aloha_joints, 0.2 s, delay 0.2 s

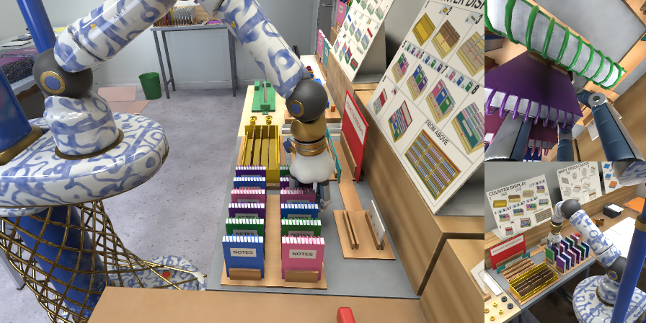R joints -6 53 -26 89 36 38 -36, 602 -106 43, 13 0 -99, 99 -3 13, 0, tips 0 -10 145, 5 4 145, -5 4 146. Torso joints 575. Base. Camera 498 -624 507, -9 83 -55, 100 6 -6
[-0.101, 0.933, -0.448, 1.559, 0.634, 0.660, -0.628, 0.00, 0.000, -0.010, 0.145, 0.005, 0.004, 0.145, -0.005, 0.004, 0.146, 0.575, 0.000, 0.000, 0.000]

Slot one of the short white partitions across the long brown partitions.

[-0.105, 0.924, -0.455, 1.554, 0.626, 0.676, -0.620, 0.18, 0.000, 0.013, 0.131, -0.022, -0.012, 0.122, 0.022, -0.013, 0.121, 0.575, 0.000, 0.000, 0.000]
